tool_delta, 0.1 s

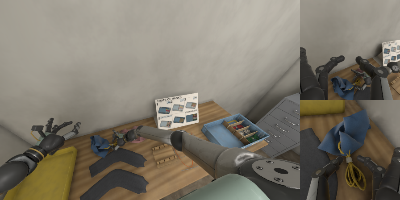R -299 792 396, -79 61 2, -8 -13 99, 34, tips 0 -26 145, 23 102 129, 0 25 147, -23 101 131. L -388 420 309, 17 21 96, 99 -1 -17, 28, tips 0 24 145, 23 -103 129, 0 -22 147, -23 -102 129. Base. Camera 817, 0 64 77, 100 0 0

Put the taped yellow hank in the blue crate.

R492498505500500500501t500500500i500500500m500500500r500502498 L501501499500500500500t500500500i500500500m500500500r500500500 B500500500
